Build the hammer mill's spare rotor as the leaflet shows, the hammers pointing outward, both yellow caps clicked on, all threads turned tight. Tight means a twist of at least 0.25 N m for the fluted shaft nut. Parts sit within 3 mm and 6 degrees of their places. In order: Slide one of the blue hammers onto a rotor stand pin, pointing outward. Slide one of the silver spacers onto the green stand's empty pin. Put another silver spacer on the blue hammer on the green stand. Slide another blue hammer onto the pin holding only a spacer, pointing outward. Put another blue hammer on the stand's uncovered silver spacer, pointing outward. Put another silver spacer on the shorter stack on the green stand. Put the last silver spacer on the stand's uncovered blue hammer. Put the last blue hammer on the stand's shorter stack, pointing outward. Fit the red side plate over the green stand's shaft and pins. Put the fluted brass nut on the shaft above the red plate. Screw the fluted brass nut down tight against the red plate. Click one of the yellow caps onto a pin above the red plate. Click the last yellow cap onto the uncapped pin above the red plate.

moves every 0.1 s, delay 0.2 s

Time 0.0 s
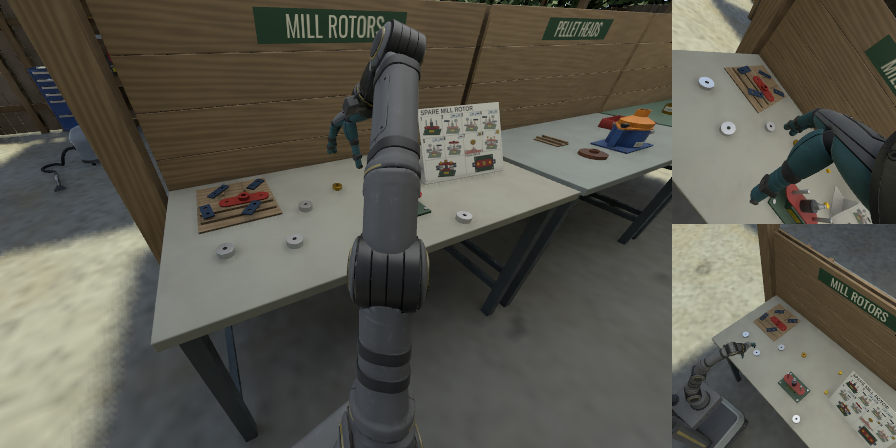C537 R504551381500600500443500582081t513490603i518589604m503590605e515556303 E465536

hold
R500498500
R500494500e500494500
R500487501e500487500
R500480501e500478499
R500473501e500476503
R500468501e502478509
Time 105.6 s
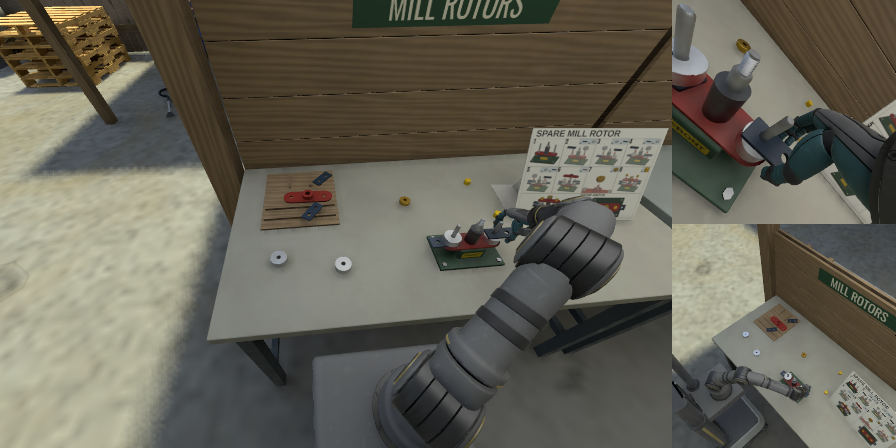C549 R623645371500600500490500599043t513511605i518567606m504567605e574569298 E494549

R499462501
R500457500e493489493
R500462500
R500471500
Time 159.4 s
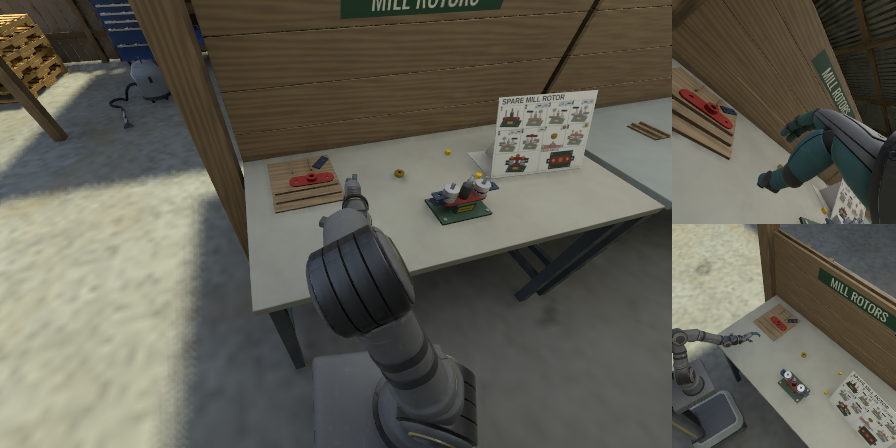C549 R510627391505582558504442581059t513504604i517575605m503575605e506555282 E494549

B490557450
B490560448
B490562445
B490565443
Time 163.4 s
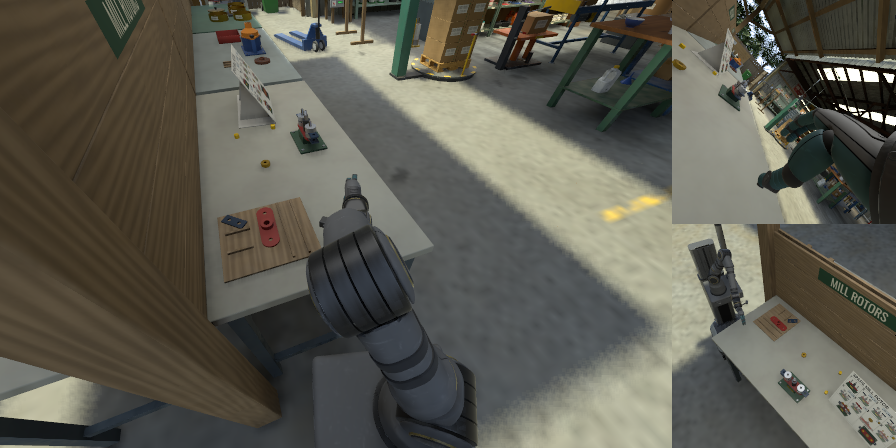C549 R511627391505581558504442581059t513504604i517575605m503575605e506555282 E494549

B496524479
B496520482
B497516486
B497512490
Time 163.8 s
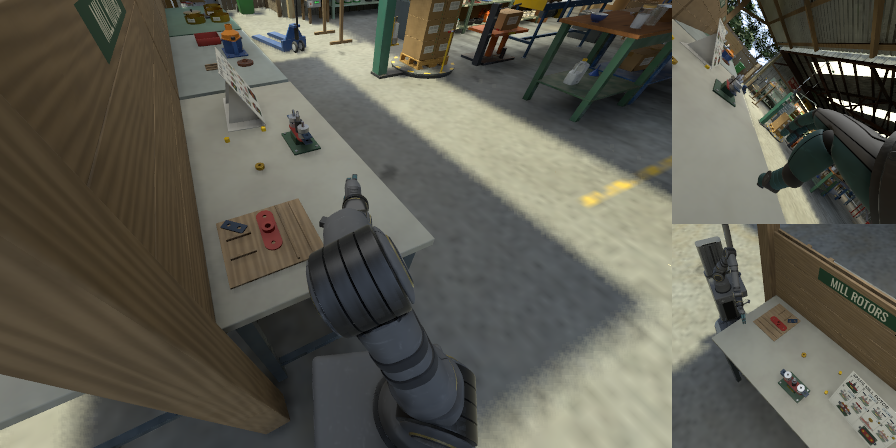C549 R511627391505581558504442581059t513504604i517575605m503575605e506555282 E494549

B498508493
hold
hold
hold
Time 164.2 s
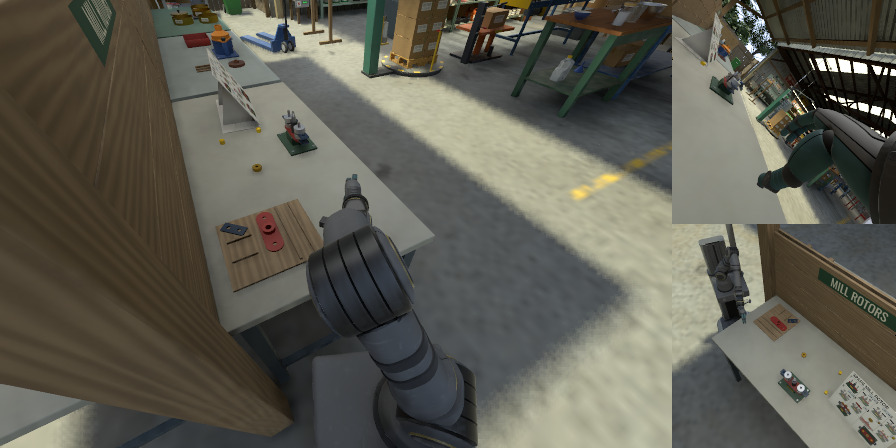C549 R511627391505582558504442581059t513504604i517575605m503575605e506555282 E494549

hold
Rt500498500i500503500m500493498
Rt500493500i498508500m500475488
Rt500488499i496512499m501466473
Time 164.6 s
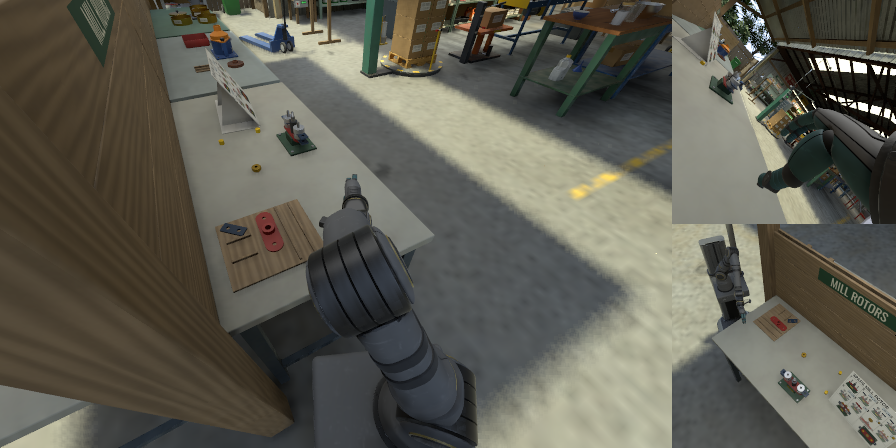C549 R510627391505582558504442581059t513504604i517575605m503575605e506555282 E494549

Rt500488499i496510498m502470463
Rm502484469
Ri499502499
Rm500499493
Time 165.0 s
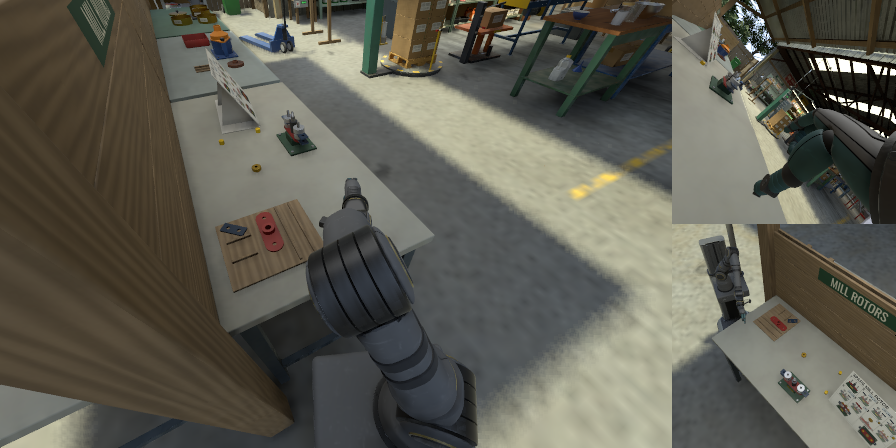C549 R510627391505582558504442581058t512493604i514587605m504542580e506555282 E494549

hold
hold
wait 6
R498501501498501503500i500497501
R492502501495502506500t500506501i499489497
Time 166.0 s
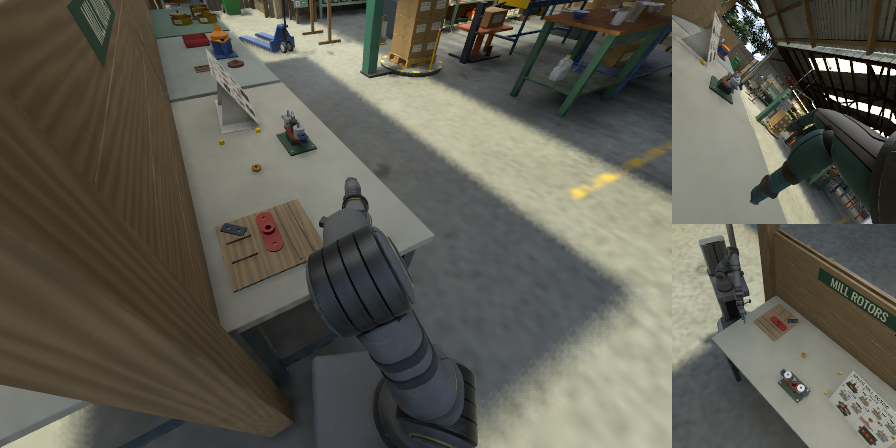C549 R510627391505582558504442581060t512490603i513589604m505536562e506555282 E494549

R480505503490503511500t501509499i500483489
R466508503486503516500t500512494i500485487
R450513504483503519500t500513488i500493491
R438516503482503521500t500511488i500497496
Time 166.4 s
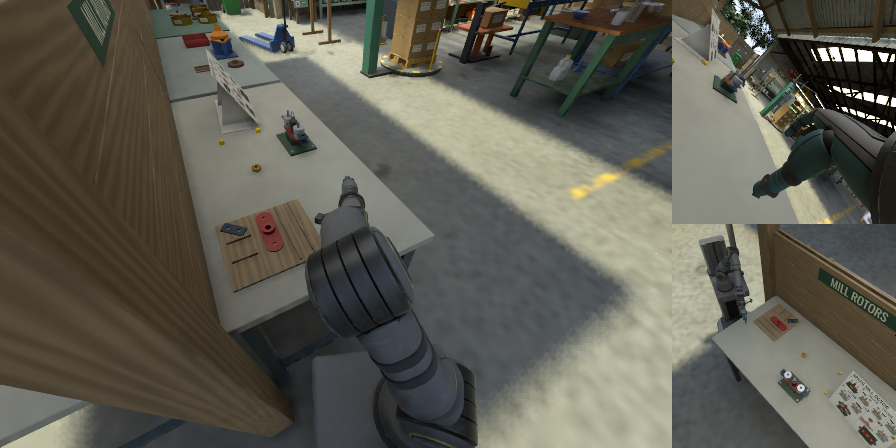C549 R506628392500586552510449585045t513497604i513573598m505536562e506555282 E494549

R428519502484502519500t500508499i500494498m500500499
R425520501486501518500t500498501i500499499m501500500
R423520500489500516500t500502498i500498499m501500500
R423520499490500515500t500509496i501493498m500500499
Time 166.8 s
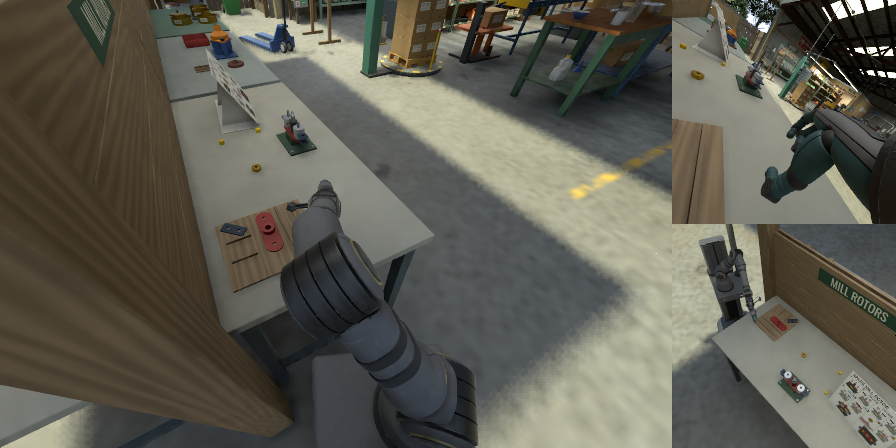C549 R485634392481592534523470593029t513509595i513567591m505536562e499560283 E494549

R423520497491500513500t500499497i500502500m499500500
R424521496492499512500t500499498i500502501
R424520495493499512500t500497498i499505501m500500501
R426520495494499511500
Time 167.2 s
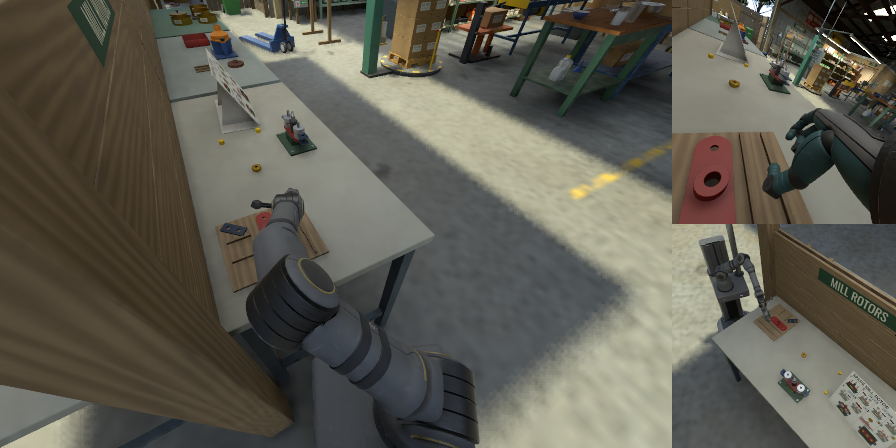C549 R458641391465591523527486595026t513512592i513565590m505536562e488571284 E494549

R430519494495499510500
R436519494496499509500i500501500
R450518496497499507500
R465516498498499505500
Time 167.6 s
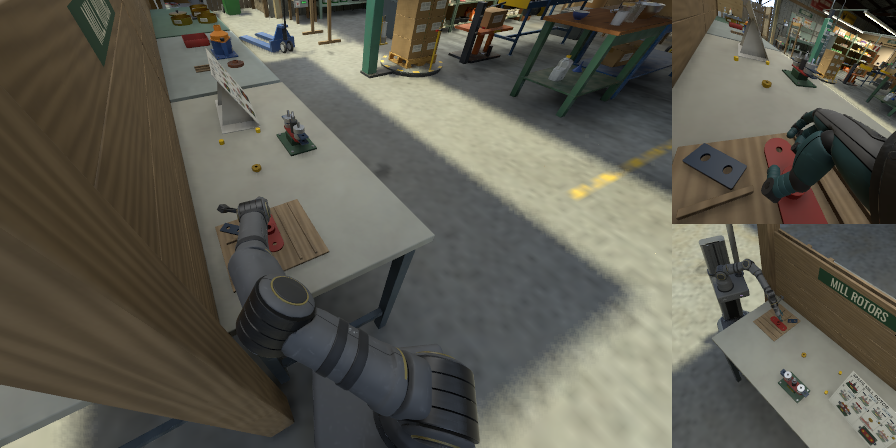C549 R432648388454588516527496596029t513510591i513568591m505536562e480586286 E494549

R481511499
R491506500
hold
hold
